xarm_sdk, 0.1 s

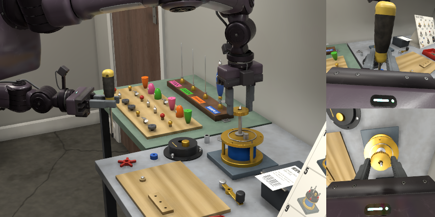R 501 -446 161, 0 0 -100, 90 -44 0, 47. L 332 -137 162, 50 -87 0, -87 -50 0, 23. Base. Camera -629 -1207 693, 69 63 -36, 67 -75 -4
right.set_servo_cartesian([500.7, -446.5, 160.7, 179.9, 0.2, 63.6])
right.set_gripper_position(362)
left.set_servo_cartesian([331.5, -137.4, 161.8, -46.5, -89.8, 166.6])
left.set_gripper_position(180)
base.move(0.0, 0.0, 0.0)

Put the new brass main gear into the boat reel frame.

right.set_servo_cartesian([499.6, -446.2, 141.1, 179.9, 0.1, 63.7])
right.set_gripper_position(284)
left.set_servo_cartesian([330.4, -136.6, 162.3, -37.4, -89.8, 157.5])
left.set_gripper_position(2)
